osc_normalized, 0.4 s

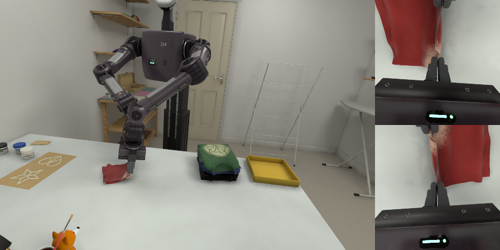R 436 52 42, 16 -1 -99, 65 -75 11, 3. L 514 123 41, 1 -15 -99, -66 75 -11, 3. Base. Camera 1079 661 548, -85 -40 -34, -45 89 7

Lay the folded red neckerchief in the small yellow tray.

[0.060, -0.074, 0.169, -0.065, -0.057, 0.001, 1.00, 0.060, -0.067, 0.164, -0.053, -0.056, 0.000, 1.00, 0.000, 0.000, 0.000]
